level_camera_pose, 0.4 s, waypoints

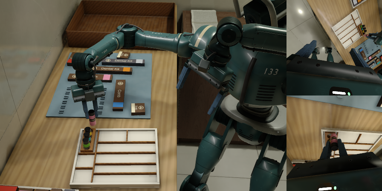R -195 851 966, 7 98 -18, 95 -1 32, 23. L 144 607 758, -32 95 -6, -66 -17 73, 110. Base. Camera 956, 0 62 78, 100 0 0
R451713491507598482595499532023 L536652439468595494434483573110 B500500500

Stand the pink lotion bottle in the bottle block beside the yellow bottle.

R448716488504598481597500525020 L536652440
